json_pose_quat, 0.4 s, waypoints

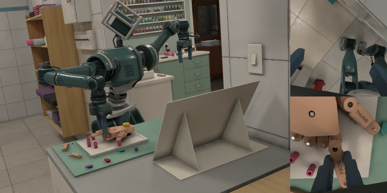R 319 -519 91, 0 0 -100, 97 -23 0, 18. L 307 281 278, 0 0 -100, 0 -100 0, 110. Base. Camera 1291 -1471 529, -59 78 -22, 81 58 -11
{"right": {"position": [0.319, -0.519, 0.091], "rotation": [0.002, 0.786, 0.619, -0.001], "gripper": 0.018}, "left": {"position": [0.307, 0.281, 0.278], "rotation": [0.000, 1.000, 0.000, 0.000], "gripper": 0.110}, "base": [0.000, 0.000, 0.000]}

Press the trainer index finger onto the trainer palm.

{"right": {"position": [0.319, -0.520, 0.074], "rotation": [0.002, 0.788, 0.615, 0.000], "gripper": 0.000}}
